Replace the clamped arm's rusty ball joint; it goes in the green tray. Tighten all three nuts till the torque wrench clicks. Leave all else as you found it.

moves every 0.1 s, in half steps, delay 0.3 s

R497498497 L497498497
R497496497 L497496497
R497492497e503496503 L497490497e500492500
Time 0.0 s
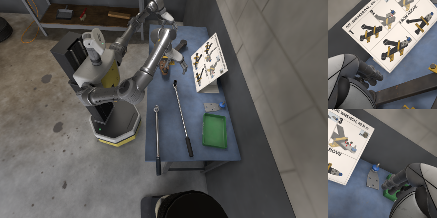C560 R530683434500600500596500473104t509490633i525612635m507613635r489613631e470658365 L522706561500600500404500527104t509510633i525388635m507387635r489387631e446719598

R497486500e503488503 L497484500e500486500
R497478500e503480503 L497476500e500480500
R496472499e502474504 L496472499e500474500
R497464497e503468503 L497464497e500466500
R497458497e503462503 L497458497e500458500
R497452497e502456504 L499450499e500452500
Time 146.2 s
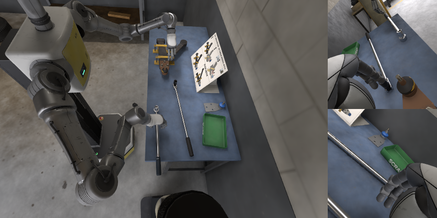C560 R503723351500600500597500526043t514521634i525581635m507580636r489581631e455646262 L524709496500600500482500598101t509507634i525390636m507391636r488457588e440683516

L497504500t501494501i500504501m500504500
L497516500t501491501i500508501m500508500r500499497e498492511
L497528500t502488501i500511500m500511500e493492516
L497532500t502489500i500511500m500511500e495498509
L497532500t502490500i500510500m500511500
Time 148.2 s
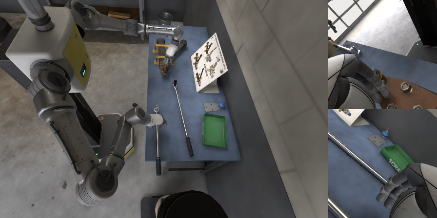C560 R503723351500600500597500526043t514521634i525581635m507580636r489581631e455646262 L523730496500600500542500591024t515470634i525431635m507430635r489457571e452673515

L496524499i500499500m500499500
L496516499r500500501
hold
L497500500
hold
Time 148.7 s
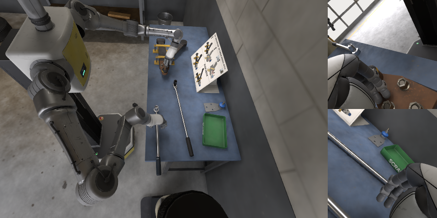C560 R503723351500600500597500526043t514521634i525581635m507580636r489581631e455646262 L523735495500600500542500591023t515469634i525430635m507430635r490457571e452674513

hold
Lt501496500i500503500m500502500
L497500500500498500500t501494500i500505500m500504500
L497500500500496500500i500505500m500504500
L497500500500494500500t501494500i500505500m500504500
L497500500500488500500i500504500m500504500
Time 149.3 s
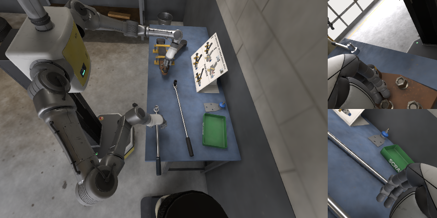C560 R503723351500600500597500526043t514521634i525581635m507580636r489581631e455646262 L523736495500600500541500591019t516467635i525432635m507431635r489457571e452674513

L496500499500476500500t500495498i500502499m500501499
L496500499500440500500t501485494i499507497m500505497r500499497
L496500502499404499500t502478491i498510496m499507496r500500497
L494498500499386499500t502479493i498508497r500500497
L493498499499382499500t502476491i498511496m499509497r500500497
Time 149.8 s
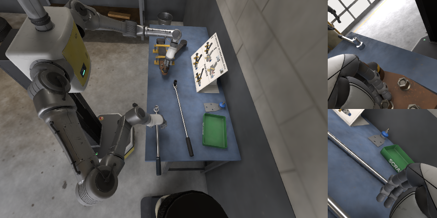C560 R503723351500600500597500526043t514521634i525581635m507580636r489581631e455646262 L523736495499600501521499598012t516464634i526436635m507436634r489457571e446677516

L494498497500380497500t502476491i498512496r500500497
L496498496500380497500t502477491m500509496r500500497e407574467
L496498496500382497500t502479492r500499497
L497498497500382497500t501480493i498511496m500508497r500499497e451584410
L498498496500382497500t501482493m500507497r500499497
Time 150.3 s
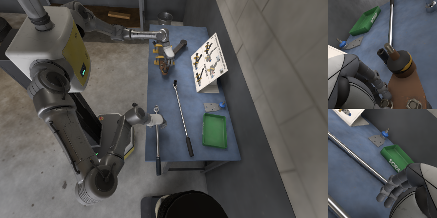C560 R503723351500600500597500526043t514521634i525581635m507580636r489581631e455646262 L523736496499600501427499569009t517461634i526436635m506436634r489456566e420693518

L498498496501380499500t501483493i498510496r500499497
L498498496503380500500t501483494i497509497m500506497
L500498497503380500500t501484494r500499498
L498498496503380500500t501483494r500499499e555512404
L500498497504382501500t501482494i498510497e568490451
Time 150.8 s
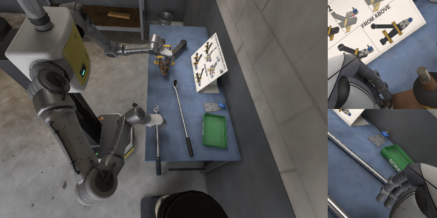C560 R503723351500600500597500526043t514521634i525581635m507580636r489581631e455646262 L523736495499600498404499472010t517462634i526436635m507436634r489455561e415711491

L500498500504382501500t501482494m500507497e581476469
L499498501503380500500t501481493i498511496
L499498501501380501500t501481493e604462428
L500498500500380503500t501481493i499509496m499505498
L502496504501380501500t501481494i499509497e616434412
